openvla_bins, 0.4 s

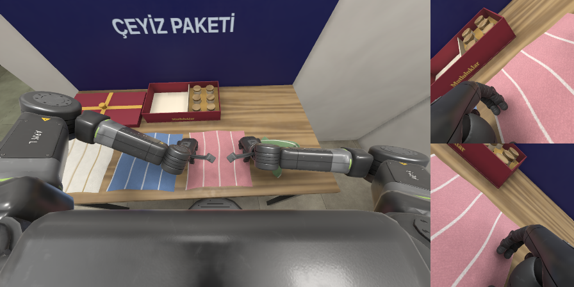R 128 45 648, 0 49 87, -10 -87 49, 49, tips 15 15 124, 23 79 126, 6 79 125, -10 40 66, -21 39 60. L -97 52 643, 0 49 87, -3 87 -49, 49, tips 15 -15 124, 24 -79 125, 6 -79 125, -10 -40 66, -21 -39 60. Base. Head 0 60. Camera 614, 0 -49 -87

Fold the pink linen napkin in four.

127 128 128 128 128 128 131 128 128 128 128 128 128 128 128 128 128 128 128 128 128 128 129 128 128 128 128 128 132 128 128 128 128 128 128 128 128 128 128 128 128 128 128 128 128 128 128 128 128
